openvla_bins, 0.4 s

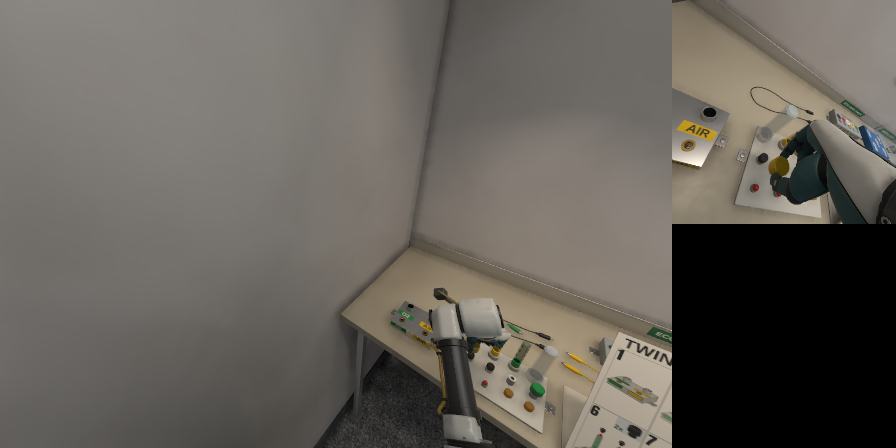R 373 326 665, 0 87 49, 81 -29 51, 11, tips 16 29 124, 15 67 125, 6 44 63, -10 43 56, -22 42 51. Base. Camera 719, 0 -87 -49

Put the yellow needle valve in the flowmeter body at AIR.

86 115 164 128 81 101 0 128 128 128 128 128 128 128 128 128 128 128 128 128 128 128 128 128 128
